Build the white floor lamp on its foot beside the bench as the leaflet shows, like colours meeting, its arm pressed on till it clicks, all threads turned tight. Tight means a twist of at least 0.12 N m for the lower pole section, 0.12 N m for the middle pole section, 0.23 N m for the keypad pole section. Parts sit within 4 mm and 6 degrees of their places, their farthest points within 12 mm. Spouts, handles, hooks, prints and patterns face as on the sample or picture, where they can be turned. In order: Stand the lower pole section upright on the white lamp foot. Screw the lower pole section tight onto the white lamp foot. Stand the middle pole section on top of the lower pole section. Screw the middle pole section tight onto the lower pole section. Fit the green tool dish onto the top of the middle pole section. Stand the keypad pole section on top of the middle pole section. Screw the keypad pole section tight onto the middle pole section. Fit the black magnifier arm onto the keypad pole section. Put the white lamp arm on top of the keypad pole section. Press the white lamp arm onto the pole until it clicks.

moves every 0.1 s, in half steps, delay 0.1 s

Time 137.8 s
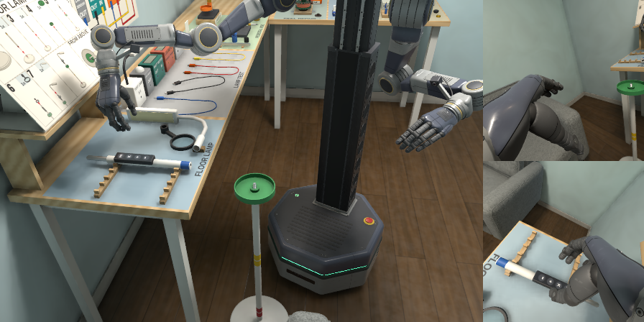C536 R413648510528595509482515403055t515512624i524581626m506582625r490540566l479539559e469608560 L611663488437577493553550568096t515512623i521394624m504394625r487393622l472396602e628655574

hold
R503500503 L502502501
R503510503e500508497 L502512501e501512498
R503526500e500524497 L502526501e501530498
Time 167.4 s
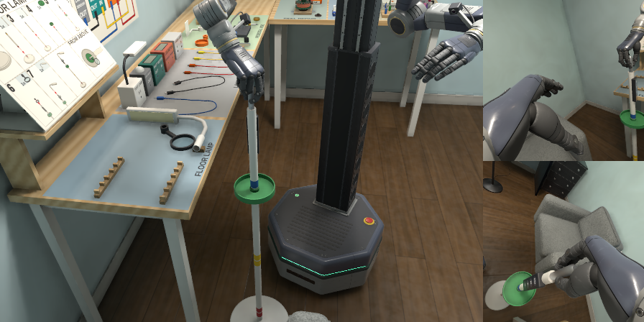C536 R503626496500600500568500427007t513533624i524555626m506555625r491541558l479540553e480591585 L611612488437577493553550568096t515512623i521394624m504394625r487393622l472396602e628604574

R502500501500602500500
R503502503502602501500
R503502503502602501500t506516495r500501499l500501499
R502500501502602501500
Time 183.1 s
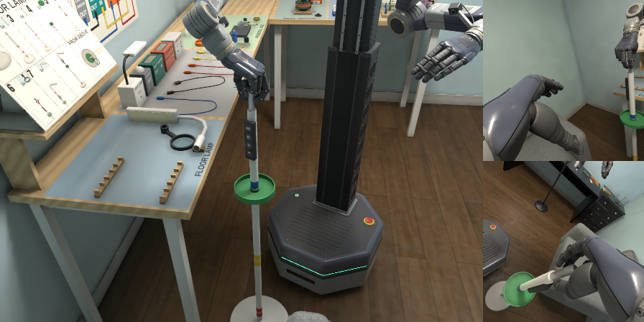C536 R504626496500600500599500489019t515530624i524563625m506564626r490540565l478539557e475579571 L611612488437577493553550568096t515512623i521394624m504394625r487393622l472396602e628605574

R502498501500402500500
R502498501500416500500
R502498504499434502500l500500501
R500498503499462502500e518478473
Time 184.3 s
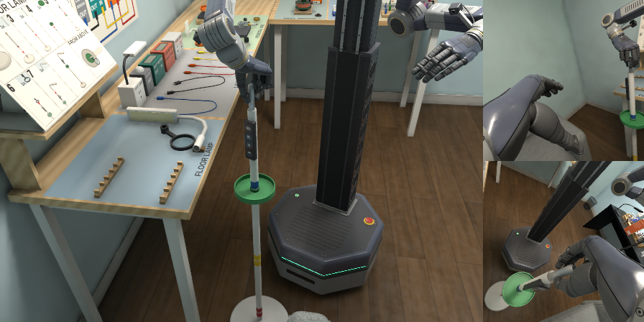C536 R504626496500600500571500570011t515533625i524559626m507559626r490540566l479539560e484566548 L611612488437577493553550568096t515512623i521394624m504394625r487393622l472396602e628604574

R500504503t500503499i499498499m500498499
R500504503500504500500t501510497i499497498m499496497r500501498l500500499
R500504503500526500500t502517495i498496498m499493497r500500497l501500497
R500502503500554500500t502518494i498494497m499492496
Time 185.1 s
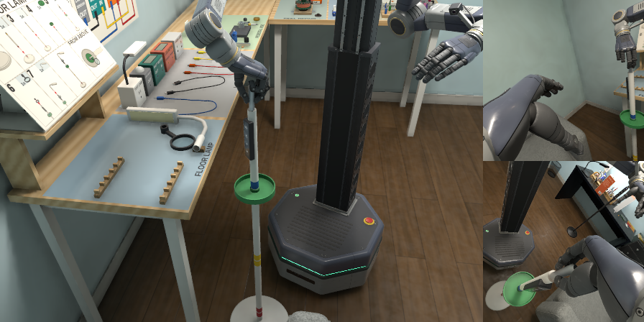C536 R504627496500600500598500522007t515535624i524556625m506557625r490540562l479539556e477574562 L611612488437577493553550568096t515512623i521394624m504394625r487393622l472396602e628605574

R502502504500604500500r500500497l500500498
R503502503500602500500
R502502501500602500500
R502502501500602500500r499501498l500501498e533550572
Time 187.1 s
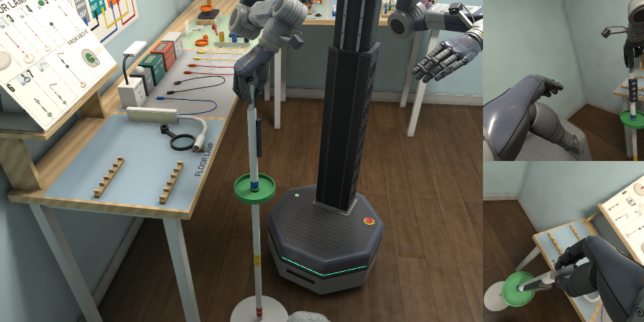C536 R504627496500600500405500467007t514534624i524555625m506557626r490542556l478541551e502601574 L611612488437577493553550568096t515512623i521394624m504394625r487393622l472396602e628605574

R500500503500496500500t500499500i500501500m500501500r500499500l500499500e492496504
R500498503500474500500t500498500i500502500m500502500
R500500503498450499500t500497500i500503500m500503500
R499500504500428497500t499496500i500504500m500504500
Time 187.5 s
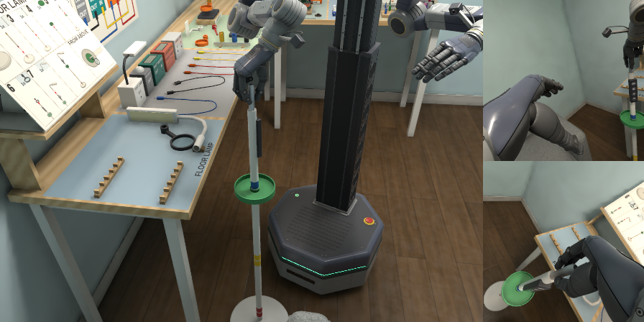C536 R504627496499600500409500459010t514533624i524557625m506558626r490542556l478541551e500601576 L611612488437577493553550568096t515512623i521394624m504394625r487393622l472396602e628604574

R499498504500414500500t500488500i500514500m500513500r500500503l501499504e485512568
R500498503499408502500t501486500i500517500m500516500r500499503l501499503
R500498503500406500500t501489500r500499507l501499506
R499498502500406500500e462484536
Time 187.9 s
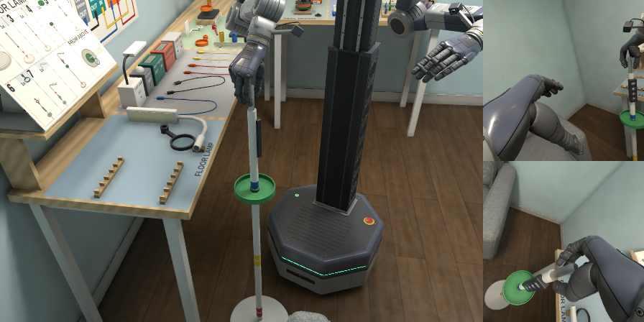C536 R504627496500600500449500414032t514522624i524570625m506570626r490541558l478540553e498603590 L611612488437577493553550568096t515512623i521394624m504394625r487393622l472396602e628605574

R499498502498410499500l500500502
R499500502498422499500r500500502l500500502
R499500502500438497500r500500502
R500500503504460493500i499500500l501499502
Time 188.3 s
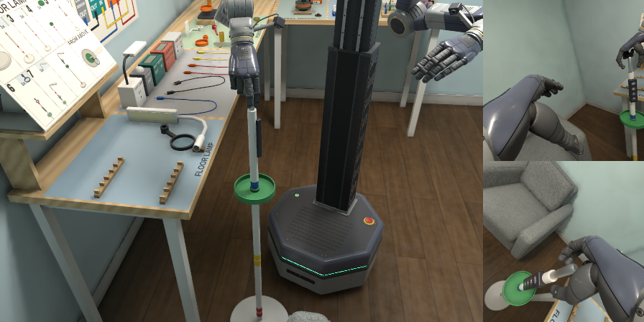C536 R504627496500600500514500401044t515517624i524576625m506576626r490541564l478540557e488599595 L611612488437577493553550568096t515512623i521394624m504394625r487393622l472396602e628604574

R500500503509480484500r500500502l500500501
R500504503512486476500l500500501
R499506502514486470500
R500508503516484469500
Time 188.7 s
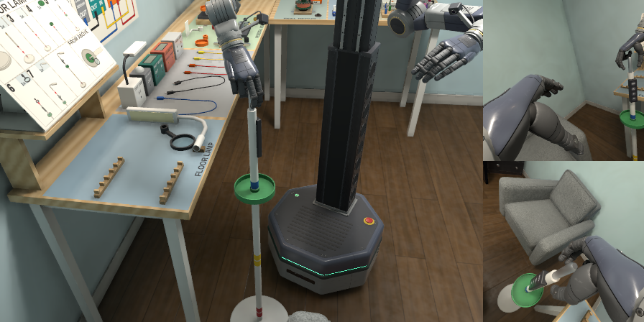C536 R504627496511599506535502406045t515517624i523576625m506577626r490541566l478539559e483594591 L611612488437577493553550568096t515512623i521394624m504394625r487393622l472396602e628604574

R500508503516484469500
R502508501516484469500
R502508501516484469500
R500508503514484470500
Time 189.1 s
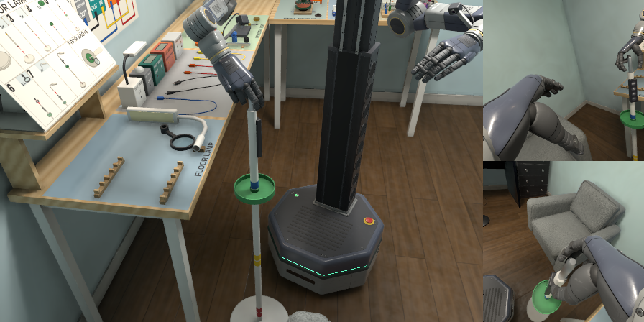C536 R504629497533592521547503412045t515517624i523576625m506577626r490541566l478539559e480591584 L611612488437577493553550568096t515512623i521394624m504394625r487393622l472396602e628604574

R500508503514484470500
R502506501513486475500
R502506501511490481500
R502526501506496490500
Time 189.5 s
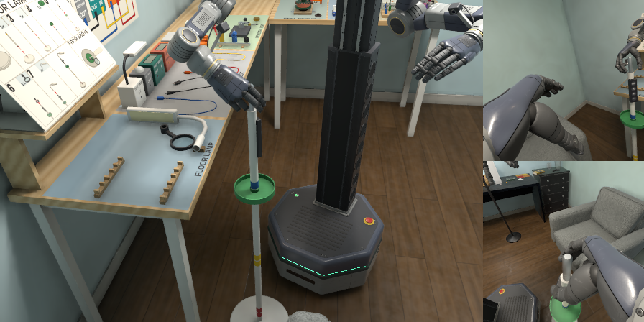C536 R505630497549580535558501418045t515517624i523576625m506577626r490541566l478539559e480586574 L611612488437577493553550568096t515512623i521394624m504394625r487393622l472396602e628604574

R500548503
R502554504
R502550504
R500538503
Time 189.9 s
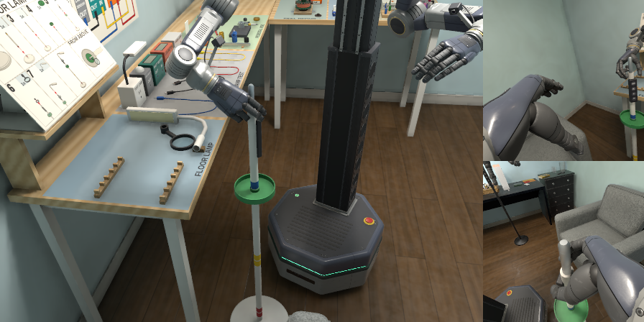C536 R505639497552576539559500420045t515517624i523576625m506577626r490541566l478539559e483586569 L611612488437577493553550568096t515512623i521394624m504394625r487393622l472396602e628604574

R499524502
hold
R502500501
hold
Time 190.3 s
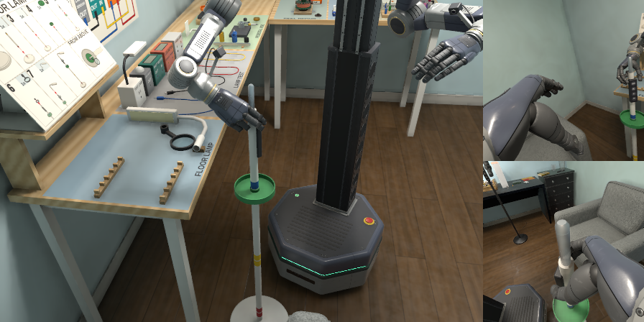C536 R505645497552576538559500420045t515517624i523576625m506577626r490541566l478539559e485586567 L611612488437577493553550568096t515512623i521394624m504394625r487393622l472396602e628604574

hold
R502500504
Rt500504500i500496500m500495500
R502500501t500505500i500495500m500494500
R502500501t500505500
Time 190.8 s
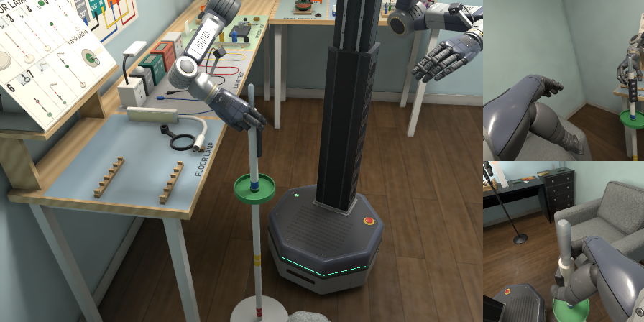C536 R505645498552577538559500420043t515517624i523576625m506576626r490541566l478539559e485586567 L611612488437577493553550568096t515512623i521394624m504394625r487393622l472396602e628604574

R502502501500502500500t500504500i500495500m500494500
Rt500504500i500495500m500494500
R500502503500502500500t500504500m500499499e494498500
R500504503500504500500t500505499m500496498e494500508
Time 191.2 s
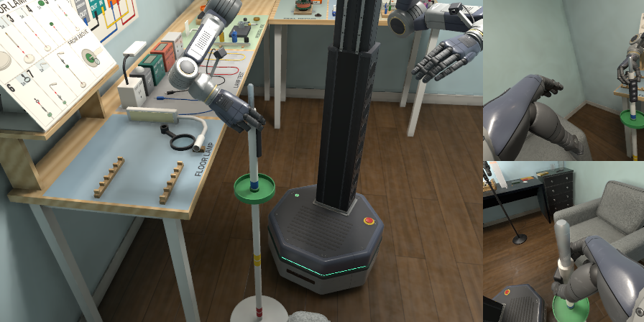C536 R505646497552576538559500419032t515522625i523570625m506569626r490541566l478539559e485587567 L611612488437577493553550568096t515512623i521394624m504394625r487393622l472396602e628604574

R500504503500516500500t501518495i499492498m500491496r500500498l501500498e497516531
R499502504500530500500t503529490i498486496m499484494r500500497
R499500504499536502500t503532488i498484495m499482493l501500497
R500500503500538500500t503532488i498483495m499481493r500500497
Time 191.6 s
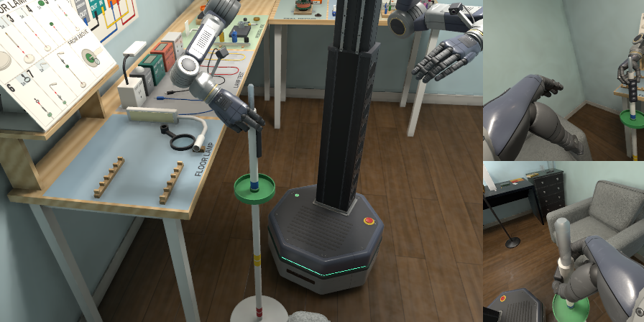C536 R506646497556576532549500413029t515525624i523569625m507569625r490541565l479539558e484590574 L611612488437577493553550568096t515512623i521394624m504394625r487393622l472396602e628605574

R500502503500538500500r500500497l501500498
R500500503500536500500l500500498
R500500503500536500500t504531488r500500497l500500498
R500502503500538500500
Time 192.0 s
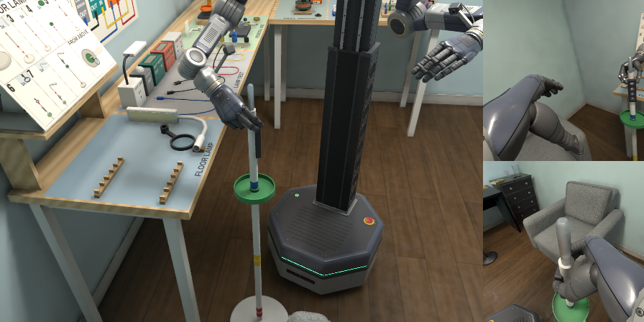C536 R506646497563577515522500403028t515526624i524568625m507569625r490540561l479539555e488598587 L611612488437577493553550568096t515512623i521394624m504394625r487393622l472396602e628605574

R500502503500538500500r500500497l500501498e535524548
R500500503500536500500
R500502503500536500500
R500502500500538500500m498480492r499501498l500501498
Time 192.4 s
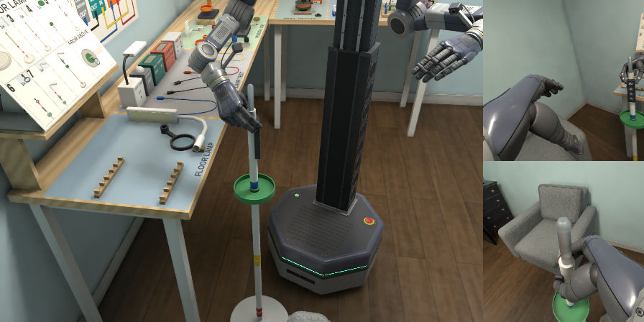C536 R506646496564577497495500400028t513526624i524568625m507569626r491540558l479540553e496603597 L611612488437577493553550568096t515512623i521394624m504394625r487393622l472396602e628604574

R499502502500538500500
R499502502500536500500t508530489
R499502502499524502500r500502499l500501499
hold
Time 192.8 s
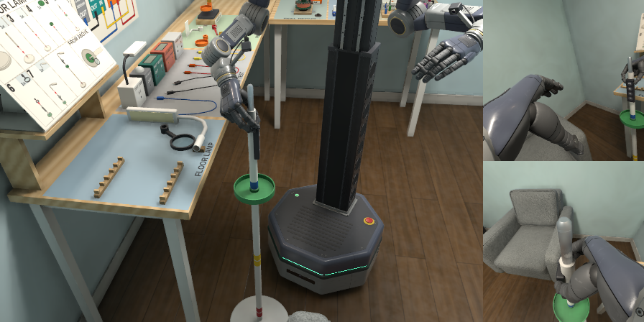C536 R506646495562576480469501405028t511527623i524568625m507570626r490541556l478541551e509608603 L611612488437577493553550568096t515512623i521394624m504394625r487393622l472396602e628604574

hold
R497502500500500500500t508523493i498487496m499483493
R497502500500496500500t503508498i499496499m500494498
R497502500500494500500t500499500i500501500m500501500r500499500
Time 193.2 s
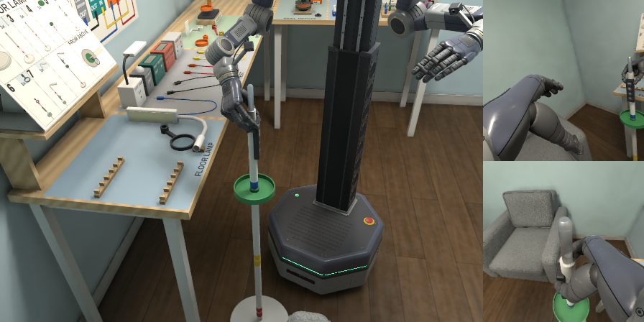C536 R506646495561577479466500406028t511526623i524568626m507570627r490543556l478542551e511609604 L611612488437577493553550568096t515512623i521394624m504394625r487393622l472396602e628604574

R499502502500492500500t500498500i500502500m500502500
R499502502499490502500t500498500i500504500m499504500
R499500502499488502500t499497500i500504500m500504500
R497492503500492500500t501489500i500510500m500510499r500498503l500499501
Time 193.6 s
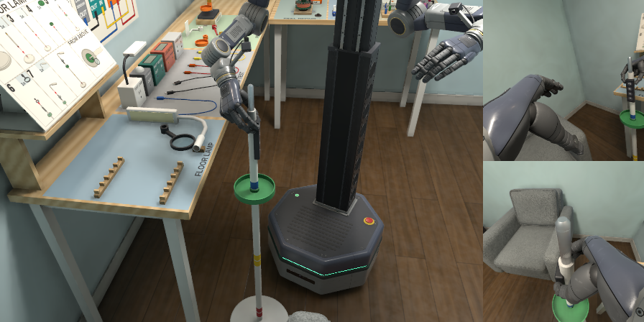C536 R506646495562577483473500404033t512523623i524570626m507573627r490542556l478542551e507608602 L611612488437577493553550568096t515512623i521394624m504394625r487393622l472396602e628604574

R496482505t502490501m500507499r500499506l501498505
R491464505t503493501r500499505l500498504
R484448507r500500503l501498506
R478436508r500500502e471490504
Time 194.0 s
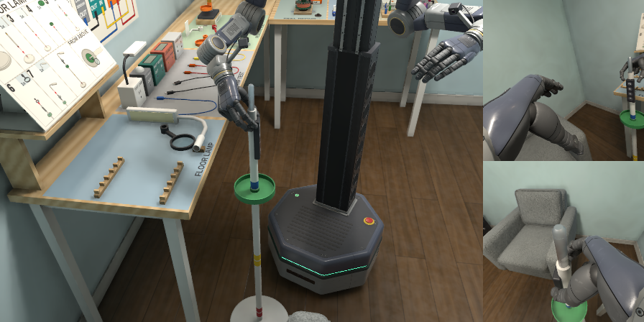C536 R504642496562577485476500403052t513513624i524580626m507581626r490540561l478540554e504607602 L611612488437577493553550568096t515512623i521394624m504394625r487393622l472396602e628604574

R475432508t501500500r500500502l501500504
R473446511r500500502l500500502
R466466516r500500502
R446484533504508501500r500500502l500500501
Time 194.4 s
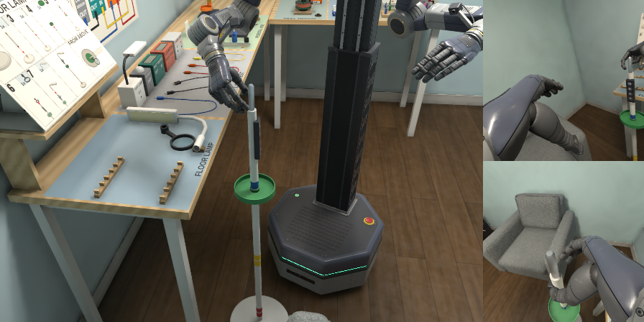C536 R499629497562577485476500403053t515513624i524580626m507581626r490540563l479539559e498605603 L611612488437577493553550568096t515512623i521394624m504394625r487393622l472396602e628605574

R428498552509516505500r500500502
R423514563514524509500
R425530567517528511500e524506531
R431538567518530510500e526506528
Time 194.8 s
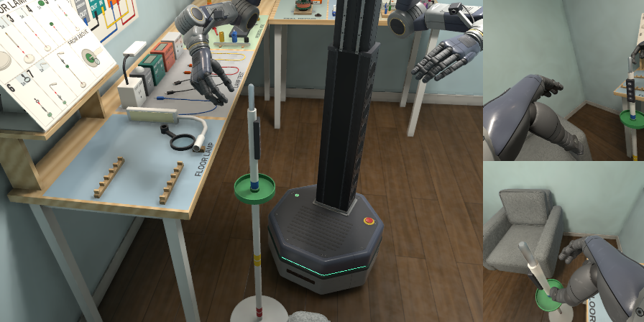C536 R484629507558580483465505407053t515513624i524580626m507581626r490540566l479539560e500605607 L611612488437577493553550568096t515512623i521394624m504394625r487393622l472396602e628605574

R432542565518530510500e530508520
R435544565518530510500e530508514
R435544565519530511500
R435544565519530511500
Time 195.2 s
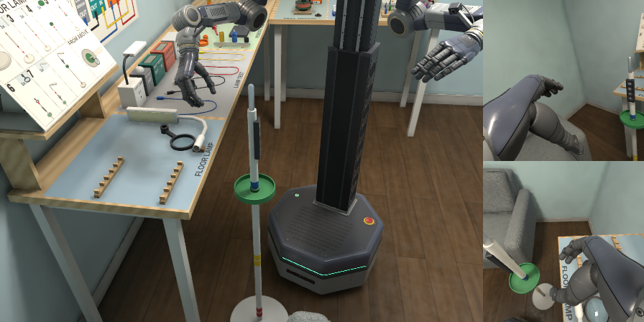C536 R468638522547586482443514419053t515513624i524580626m507581626r490540566l479539560e506607612 L611612488437577493553550568096t515512623i521394624m504394625r487393622l472396602e628604574

R435544565519530511500
R435546565519528511500
R435546565518530513500
R435544565518530513500e502500507
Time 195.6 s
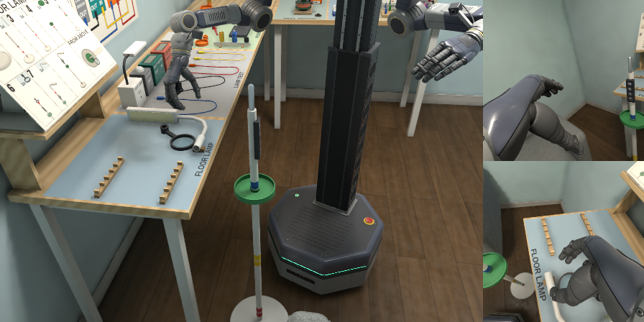C536 R453649537537592485425519436053t515513624i524580626m507581626r490540566l479539560e511608613 L611612488437577493553550568096t515512623i521394624m504394625r487393622l472396602e628604574

R435544565518530510500
R435544565519530511500
R434544562519530511500
R437544559519528511500
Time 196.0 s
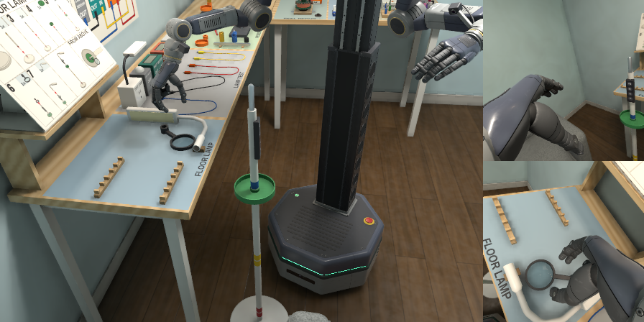C536 R437659552526596491411520459053t515513624i524580626m507581626r490540566l479539560e510607614 L611612488437577493553550568096t515512623i521394624m504394625r487393622l472396602e628604574

R445540553518528513500
R462532536517524511500
R480520520514520509500
R494508508
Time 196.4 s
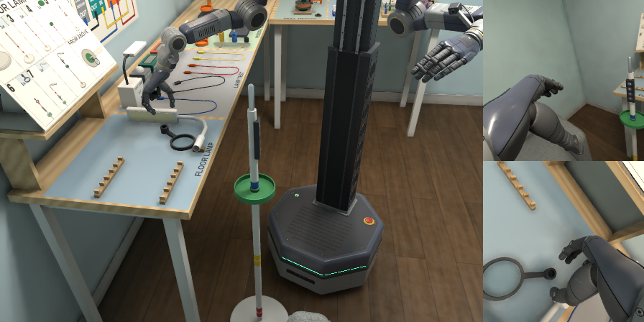C536 R425668563518598500403517481053t515513624i524580626m507581626r490540566l479539560e505606613 L611612488437577493553550568096t515512623i521394624m504394625r487393622l472396602e628604574

R502502501
hold
hold
hold
hold
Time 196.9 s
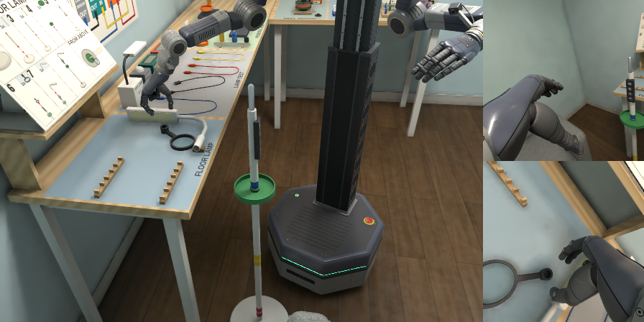C536 R424670564516599502402516486053t515513624i524580626m507581626r490540566l479539560e505606612 L611612488437577493553550568096t515512623i521394624m504394625r487393622l472396602e628604574

R503498500
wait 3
R502514501t500505500i500495500m500494500e496498505
R502532501e493498502
R500544503t500505500i500495500m500494500e494498498
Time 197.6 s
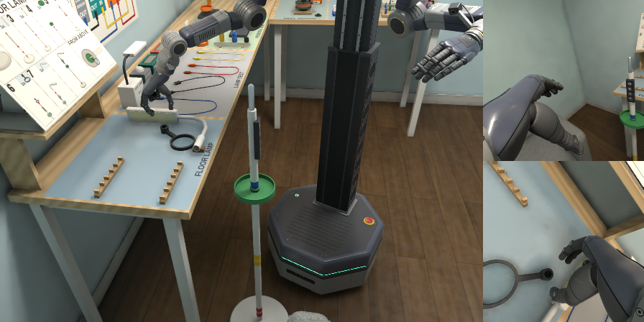C536 R424671564516599502402516485051t515514624i524580626m507580626r490540566l479539560e505606613 L611612488437577493553550568096t515512623i521394624m504394625r487393622l472396602e628604574

R502550501t500504500i500494500m500494500e492498494
R502550501t500504500i500494500m500494500e490496494
R500548503t500504500i500494500m500494500
R500540503t500504500i500494500m500494500
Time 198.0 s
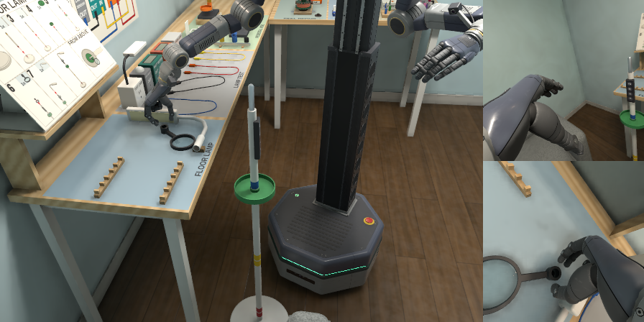C536 R424682564516599502402516486037t515520624i524572626m507572626r490540566l479539560e502605612 L611612488437577493553550568096t515512623i521394624m504394625r487393622l472396602e628605574

R502528501t500504500i500494500m500494500
R503516500t500504500i500494500m500494500
R502506501t500504500i500494500m500494500
R502502501t500501500i500498500m500498500
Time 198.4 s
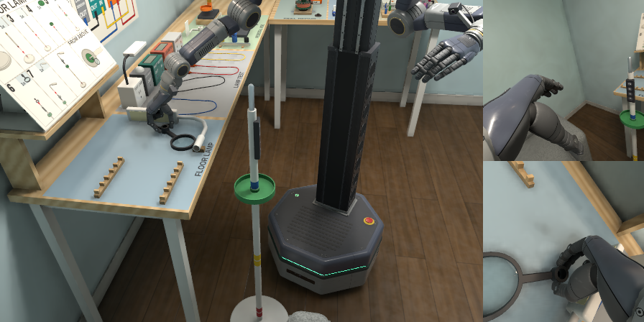C536 R424689564516599502402516485026t515523624i524565626m507565626r490540566l479539560e500605610 L611612488437577493553550568096t515512623i521394624m504394625r487393622l472396602e628604574

R502502501t501513497i499495498m499495497r500500499l500500499
Rt502524493i498491496m499491495r500500497l500500497
Rt503532489i498487495m499487494l501500497
Rr500500497
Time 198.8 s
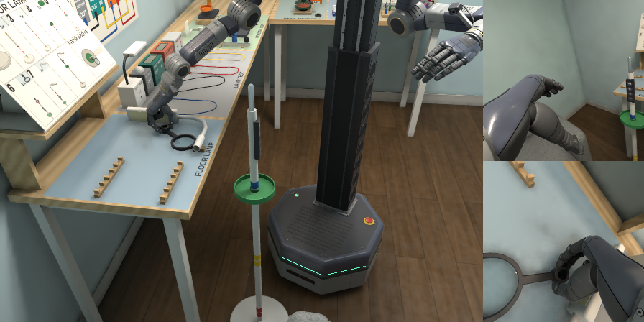C536 R424689564516599502402516486023t515524624i524562625m506563625r490540565l478539559e500605610 L611612488437577493553550568096t515512623i521394624m504394625r487393622l472396602e628604574

Ri498486495m500486494r500500497l501501498
R503498503l501500498
R503482500r500500497l500500498
R505460494r500500497l500500498
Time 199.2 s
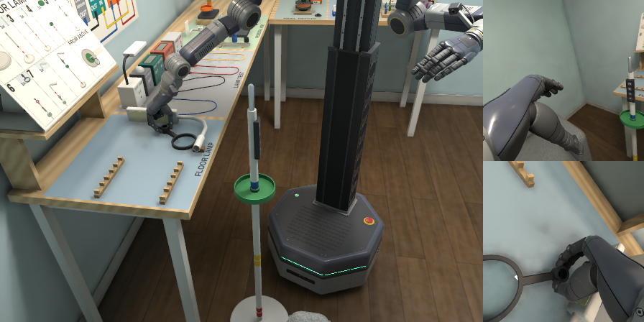C536 R424689564516599502402516486022t515526624i524562625m507563625r490540561l479540555e500605610 L611612488437577493553550568096t515512623i521394624m504394625r487393622l472396602e628604574

R515432482500492500500
R527412468498482499500r500501498l500501498
R539408454497474497500e517504511
R546416445497468497500
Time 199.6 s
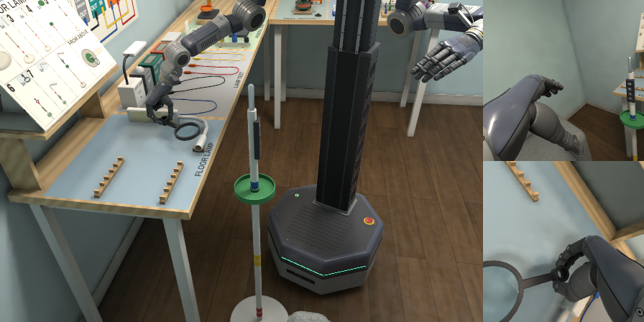C536 R427676560515599503403516479021t515526624i524562625m507563625r491540558l479540553e505606612 L611612488437577493553550568096t515512623i521394624m504394625r487393622l472396602e628604574

R550422440497466497500r499501499l500501499
R553426440497464497500
R557430438497464497500
R560430438497466497500r500501499l500501499e480494499
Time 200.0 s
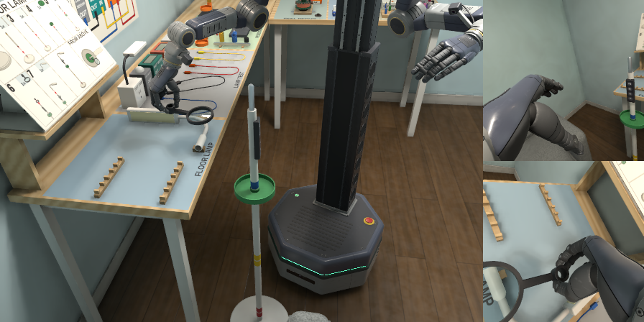C536 R437658547516599505412516455021t515526624i524562625m507563625r490542557l478541552e507607612 L611612488437577493553550568096t515512623i521394624m504394625r487393622l472396602e628604574

R560430441497468497500e472490500
R565432442497466497500
R566434443497466497500
R566434443498466496500
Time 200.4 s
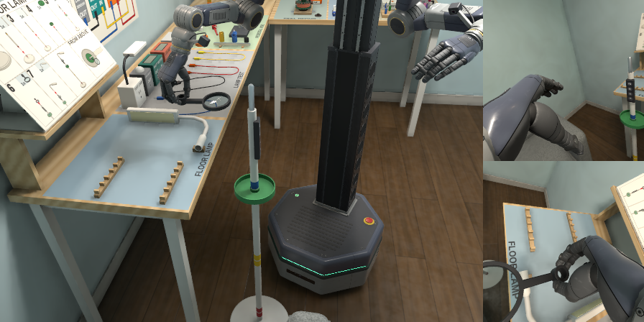C536 R451643533515599507427516433021t515526624i524562625m507563625r490542556l478542551e502605611 L611612488437577493553550568096t515512623i521394624m504394625r487393622l472396602e628604574

R566434446498466496500
R568434447497466497500e451478477
R571434447497466497500e449474470
R574434450497466497500e451472462
